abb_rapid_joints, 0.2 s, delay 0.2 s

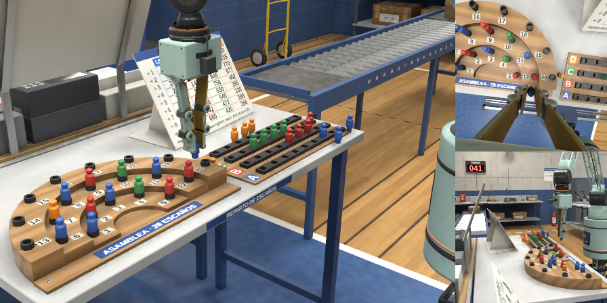R joints -42 34 111 -1 36 43, 556 469 992, 0 -2 -100, 0 -100 2, 20. Torso joints 150. Base. Camera -308 1374 1487, 59 -71 -39, -76 -64 0
MoveAbsJ [-42.1,34.3,110.6,-1.1,36.0,42.9], vmax, fine, tool0;
g_MoveTo 20.4;
Set_torso [149.6];
Set_base [0.0,0.0,0.0];

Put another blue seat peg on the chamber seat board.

MoveAbsJ [-46.8,38.9,100.4,0.1,40.8,46.7], vmax, fine, tool0;
g_MoveTo 10.9;
Set_base [0.0,0.1,0.0];
